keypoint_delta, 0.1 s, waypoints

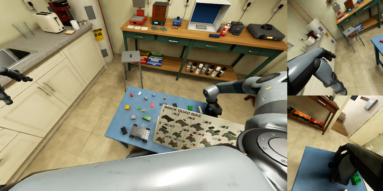R 535 704 333, 1 100 1, 71 0 -71, 15, tips 18 25 108, 26 68 109, 6 44 75, -13 41 67. L -516 305 248, 0 100 1, 12 1 -99, 96, tips 17 13 122, 29 -106 123, 6 -107 125, -18 -107 121. Base. Head -7 55. Camera 718, 0 82 58, 100 0 0

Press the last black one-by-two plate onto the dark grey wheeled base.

R500512500503500497497500503t500500499i500500500m500500501r500500500 L500500501501499498500501498 B500500500
